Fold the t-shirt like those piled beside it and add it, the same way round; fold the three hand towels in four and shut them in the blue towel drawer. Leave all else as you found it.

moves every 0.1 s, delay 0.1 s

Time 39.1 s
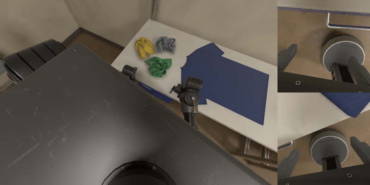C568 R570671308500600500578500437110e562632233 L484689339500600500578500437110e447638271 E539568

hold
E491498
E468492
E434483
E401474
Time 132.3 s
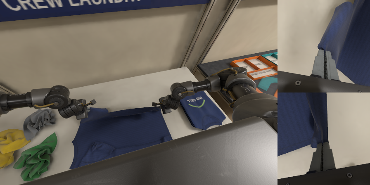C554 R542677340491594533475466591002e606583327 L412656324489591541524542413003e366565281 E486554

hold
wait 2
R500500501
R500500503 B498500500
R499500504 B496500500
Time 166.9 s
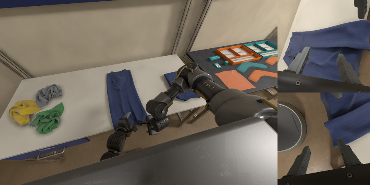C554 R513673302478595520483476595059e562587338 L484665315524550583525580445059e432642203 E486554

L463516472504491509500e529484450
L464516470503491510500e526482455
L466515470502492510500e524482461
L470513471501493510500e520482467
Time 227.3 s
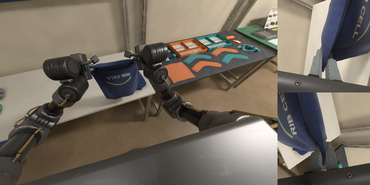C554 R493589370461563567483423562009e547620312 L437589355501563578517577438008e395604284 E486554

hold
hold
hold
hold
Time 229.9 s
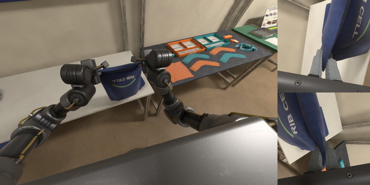C554 R500597372461564567481424562009e550626305 L445597355498564577519576438008e397605284 E486554

R519520504500499498500 L521520499499498500500
R519520504 L521520499499498499500
R520520504500500498500 L521520499499498499500e506497506
R520520504 L521519499500498500500e507496507
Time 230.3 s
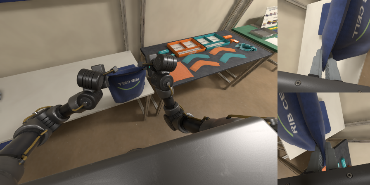C554 R508604373462565566479425562009e549630298 L453605355496565576521575438008e399605285 E486554

R520519504500500498500 L520518499499498500500e508497507
R517517503 L518517499
R514514503500500499500 L515514499499499500500
R510510502499500499500 L511510499
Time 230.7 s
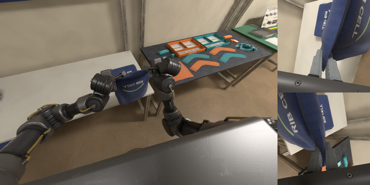C554 R515612375463566565477425562009e546633291 L461612355494565576524575438008e402604288 E486554

R506506501 L506505499500499500500
R503503501 L503502499
hold
hold
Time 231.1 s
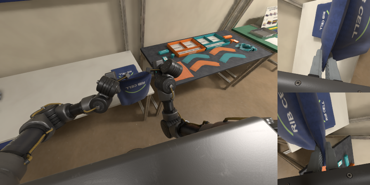C554 R518615375463567565476426563009e544633290 L464615354493565575524575438008e403603289 E486554

R500499499
hold
hold
hold
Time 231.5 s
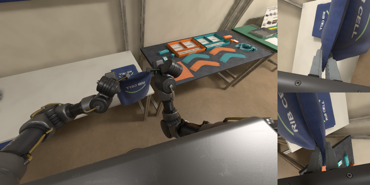C554 R518615376463567565476426563009e544633290 L464615354493565575524574438008e403603289 E486554

hold
hold
B503500500
B514500500
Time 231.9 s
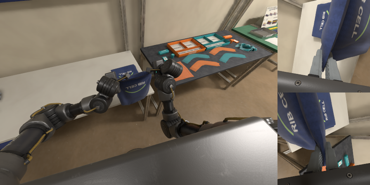C554 R518615375463567565476426563009e544633290 L464615354493565575524574438008e403603289 E486554

B529500499
B543500496
B554499495
B557499496
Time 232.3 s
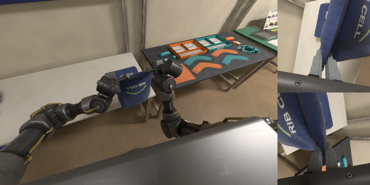C554 R518614376463566565476425562009e544634292 L464614355493565576524575438008e403603291 E486554

B554499498
B547500500
B534500500
B518500499
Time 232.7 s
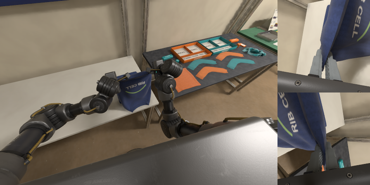C554 R518615375463567564476426563009e544633288 L464615354493566575524574437008e404603288 E486554

L501498496
hold
hold
hold
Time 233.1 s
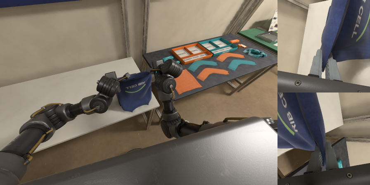C554 R518615375463567565476426563009e544633289 L464615354493565575524574438008e403603289 E486554

hold
hold
hold
hold
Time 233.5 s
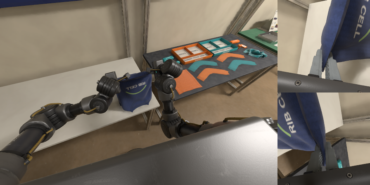C554 R518615375463567565476426563009e545633289 L464615354493565575524574438008e404603289 E486554

hold
hold
hold
hold
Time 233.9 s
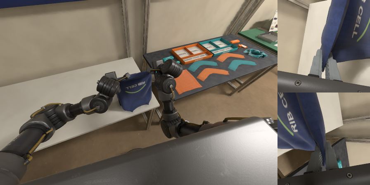C554 R518615376463567565476426563009e544633290 L464615355493565575524575438008e403603289 E486554

hold
hold
hold
hold
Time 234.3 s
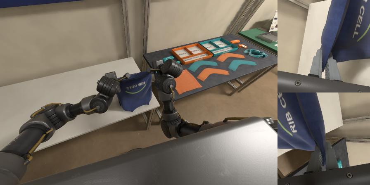C554 R518615375463567565476426563009e544633290 L464615354493565575524574438008e403603289 E486554

hold
hold
hold
hold
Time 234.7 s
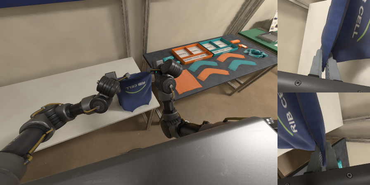C554 R518615375463567565476426563009e544633290 L464615354493565575524574438008e404603289 E486554

hold
hold
hold
hold
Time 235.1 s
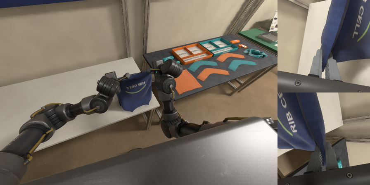C554 R518615375463567565476426563009e544633290 L464615354493565575524574438008e403603289 E486554

hold
hold
hold
hold
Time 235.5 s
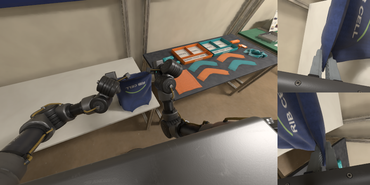C554 R518615375463567565476426563009e544633290 L464615354493565575524574438008e403603289 E486554

hold
hold
hold
R499500501 L499501501
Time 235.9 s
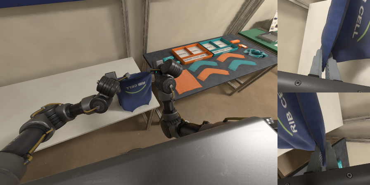C554 R518615375463567565476426563009e544633290 L464615354493565575524574438008e403603289 E486554

R498501503499500499500 L498502503499500500500
R496503507498501499500 L496503507498499500500
R495506511498501498500 L495505511497499500500
R493508516497501498500 L493508516496498500500
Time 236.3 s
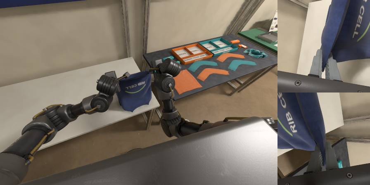C554 R517616377465568564475427564009e545633291 L463616356492567574525573437008e405605288 E486554

R491509518497501497500 L491510518495498500500
R489510520496502497500 L490511520495498500500
R490512520496502497500 L490512520495498501500
R491512520496501497500 L490513520495498501500
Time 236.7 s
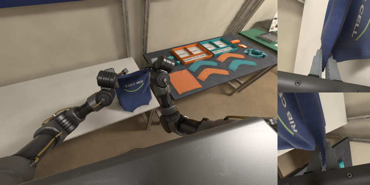C554 R513620384468572561474431568009e543630295 L459620363491572569527569432008e413612285 E486554

R492513520496501497500 L491512520495499500500
R492513519496501498500 L492513519495499499500
R493513519496501498500 L492513519496499499500
R492514519496500498500 L492514519496500499500
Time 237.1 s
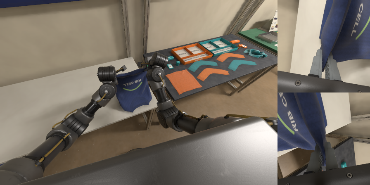C554 R510625392472577557472436572009e540627300 L456625371490576564528564428008e423617283 E486554

R492515519496500498500 L493515519496500498500
R492516519496500499500 L493515519496500498500
R494515518496500499500 L493515518497500499500
R495513515497500499500 L494513515497500499500
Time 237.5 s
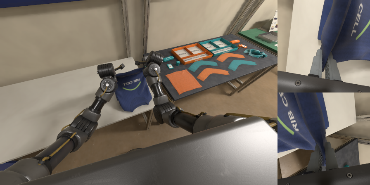C554 R507631400473581553471441575009e534622304 L453631379492580559530559425008e434619282 E486554

R496511511498500499500 L496510512498500499500
R497507508499500499500 L497506508
R498504504499500499500 L498504504499500500500
L499502501
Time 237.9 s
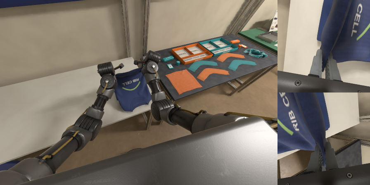C554 R505635404474582550469444577009e530619307 L451635383492582557530557423008e440618283 E486554

R500500500
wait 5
R500500500
hold
L500499500e495501499
Le489502498
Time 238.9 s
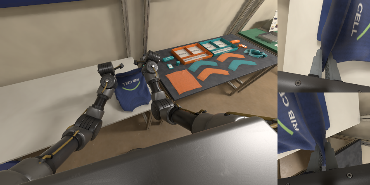C554 R505635405474583550469444577009e530618307 L451635383492582557530556423008e440617284 E486554

Le486503498
Le487503498
L500500500e489501499
Le490499500
